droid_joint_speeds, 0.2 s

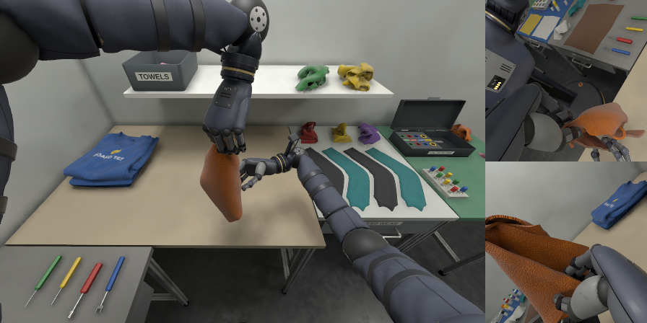R joints 44 12 -31 62 115 -91 4, 490 8 234, -85 52 -10, 52 85 0, 15, tips 15 30 124, 21 58 126, 4 62 125, -13 62 121, -28 60 109. L joints 127 8 -112 78 -37 106 35, 457 36 402, 18 -9 -98, 88 -44 20, 0, tips 23 -35 125, 22 -53 126, 4 -47 124, -13 -47 121, -28 -49 110. Torso joints 739. Base. Head 0 43. Camera 133 0 656, 73 0 -68, 0 -100 0

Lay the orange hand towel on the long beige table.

[0.00, 0.00, 0.00, 0.00, 0.00, 0.00, 0.00, 0.92, 0.000, 0.012, 0.000, 0.000, -0.015, 0.000, 0.000, -0.012, 0.000, 0.000, -0.012, 0.000, 0.000, -0.015, 0.000, 0.00, 0.00, 0.00, 0.00, 0.00, 0.00, 0.00, 1.00, 0.000, 0.000, 0.000, 0.000, 0.000, 0.000, 0.000, 0.000, 0.000, 0.000, 0.000, 0.000, 0.000, 0.000, 0.000, 0.000, 0.000, 0.000, 0.00, 0.00, 0.00]
